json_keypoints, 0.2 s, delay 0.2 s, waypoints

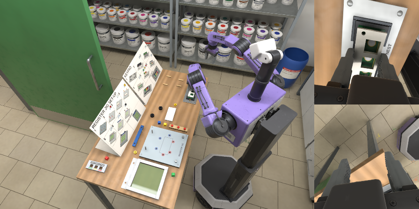R 613 -317 132, 0 0 -100, -99 -10 0, 62. L 520 -44 44, 0 0 -100, -84 -55 0, 43. Base. Camera -258 855 1321, 51 -36 -78, -62 -78 -4
{"right": {"points": [612.8, -317.4, 252.4, 653.5, -312.9, 132.4, 572.0, -321.3, 132.4]}, "left": {"points": [520.6, -44.5, 163.7, 494.0, -61.5, 43.7, 546.9, -27.0, 43.7]}, "base": [0.0, 0.0, 0.000]}

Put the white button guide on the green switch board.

{"right": {"points": [612.7, -317.8, 252.4, 653.3, -313.2, 132.4, 571.8, -321.5, 132.4]}, "left": {"points": [520.5, -45.4, 160.1, 498.0, -59.9, 40.1, 542.9, -30.4, 40.2]}, "base": [0.4, 0.0, 0.001]}
